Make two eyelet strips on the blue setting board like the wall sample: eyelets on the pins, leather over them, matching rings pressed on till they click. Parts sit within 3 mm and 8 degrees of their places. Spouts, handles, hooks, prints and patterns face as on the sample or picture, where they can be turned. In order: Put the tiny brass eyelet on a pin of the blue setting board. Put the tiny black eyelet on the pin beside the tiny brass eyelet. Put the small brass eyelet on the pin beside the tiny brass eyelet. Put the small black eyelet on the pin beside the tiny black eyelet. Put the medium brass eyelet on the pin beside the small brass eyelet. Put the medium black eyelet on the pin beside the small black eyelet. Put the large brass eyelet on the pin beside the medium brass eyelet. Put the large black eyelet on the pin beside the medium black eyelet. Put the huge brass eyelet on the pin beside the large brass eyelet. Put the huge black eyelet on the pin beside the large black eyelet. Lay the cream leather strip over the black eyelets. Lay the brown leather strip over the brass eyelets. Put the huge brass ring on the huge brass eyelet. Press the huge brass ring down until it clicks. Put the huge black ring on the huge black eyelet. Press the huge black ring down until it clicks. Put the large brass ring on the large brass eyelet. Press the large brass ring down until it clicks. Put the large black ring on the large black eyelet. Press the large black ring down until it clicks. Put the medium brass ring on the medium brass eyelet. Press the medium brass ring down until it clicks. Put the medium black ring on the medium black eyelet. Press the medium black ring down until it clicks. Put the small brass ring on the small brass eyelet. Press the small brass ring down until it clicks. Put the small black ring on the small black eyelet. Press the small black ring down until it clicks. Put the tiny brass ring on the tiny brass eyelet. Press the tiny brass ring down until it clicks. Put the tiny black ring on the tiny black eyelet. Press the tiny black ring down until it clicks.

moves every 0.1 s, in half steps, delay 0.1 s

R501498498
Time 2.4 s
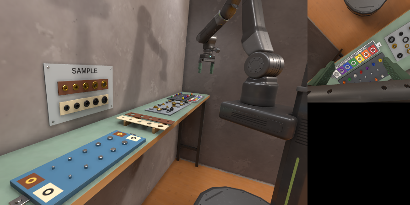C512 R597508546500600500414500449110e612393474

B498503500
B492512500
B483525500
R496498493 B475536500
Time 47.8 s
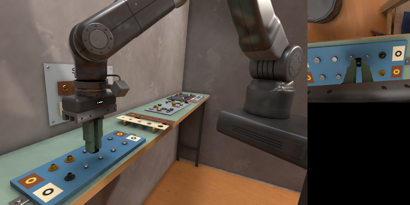C512 R468551335500600501454501411011e533427352

R496520493
hold
hold
hold
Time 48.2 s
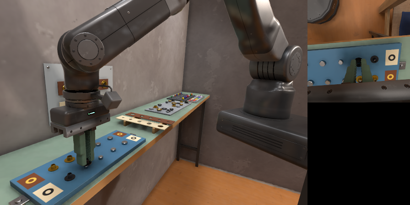C512 R466555331500600500454500411011e531431349

hold
hold
R501498504
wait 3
R501504502
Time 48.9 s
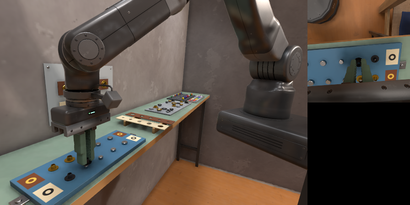C512 R466555331500600500454500411011e531431349

R499512502
R499514502
R501514502
R502512501
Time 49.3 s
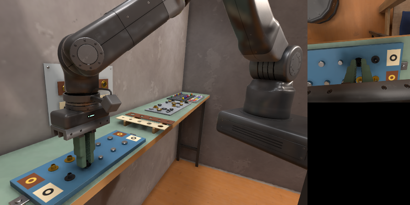C512 R466557331500600500454500411011e530433349

R501514502
hold
hold
R501502502500500500515
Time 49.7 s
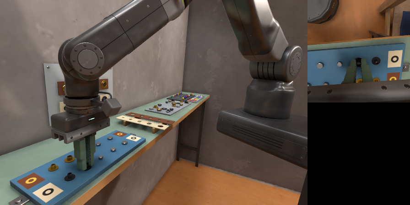C512 R466558331500600500454500411011e529434348

hold
hold
hold
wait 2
R502488501
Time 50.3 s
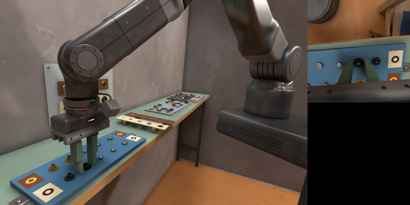C512 R466559331500600500454500411026e529434348

R503474503
R510462520
R524456551
R537464583
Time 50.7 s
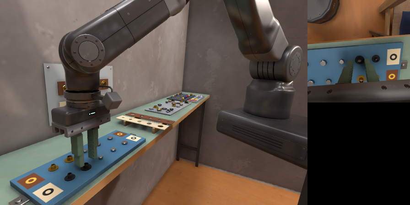C512 R467554333500600500454500411026e531430350

R548480607
R553494618
R556498622
R556500622
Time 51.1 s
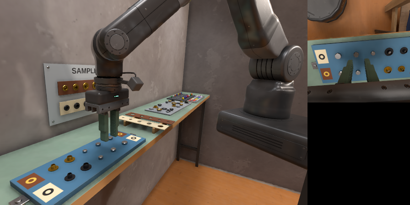C512 R476549354500600500454500411026e535419362

R556500622
R555498620
R555498620
R555498620
